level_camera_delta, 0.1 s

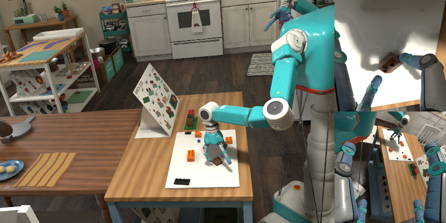R 515 494 1808, -49 48 -73, -70 27 66, 126, tips 0 -73 123, 72 0 123, 0 72 123, -72 0 123. L 94 874 1248, 5 99 -11, 88 1 47, 44, tips 0 29 123, 95 0 110, 0 -29 123, -97 0 108. Base. Camera 912, -6 45 89, 99 14 0

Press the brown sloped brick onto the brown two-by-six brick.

R500500500 L501513500500500500499t500500500i502500498m500500500r500500500 B500500500
